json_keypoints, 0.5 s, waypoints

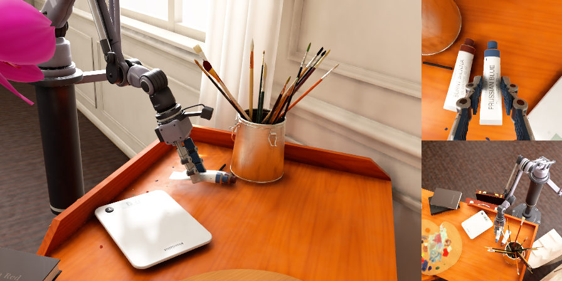R 539 173 48, 34 31 -89, 67 -74 0, 32. Camera 1253 -318 516, -74 54 -41, 57 82 5
{"arm": {"points": [498.3, 135.7, 154.8, 521.3, 191.6, 48.0, 555.8, 153.4, 47.8]}}

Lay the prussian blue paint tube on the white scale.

{"arm": {"points": [540.3, 59.0, 203.0, 574.4, 107.2, 96.5, 598.0, 71.8, 96.5]}}
